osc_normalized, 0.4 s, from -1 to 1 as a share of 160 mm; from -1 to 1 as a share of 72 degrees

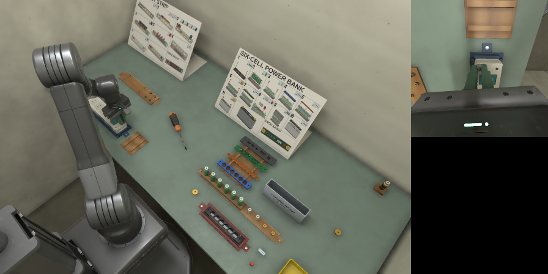R 338 363 877, 0 -1 -100, -100 -10 0, 8. Base. Camera 31 -435 1944, 39 38 -84, 70 -72 1

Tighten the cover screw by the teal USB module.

[-0.002, -0.001, -0.004, 0.002, 0.004, -0.258, 0.58, 0.000, 0.000, 0.000]
